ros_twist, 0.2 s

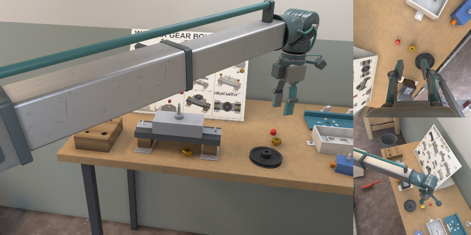R 770 -677 131, 0 0 -100, -89 -45 0, 42. Camera -53 -495 507, 87 13 -47, 16 -99 2

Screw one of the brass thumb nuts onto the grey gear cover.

twist: {linear: {x: 0.001, y: -0.002, z: -0.156}, angular: {x: 0.02, y: 0.00, z: -0.02}}
gripper: {position: 0.042}
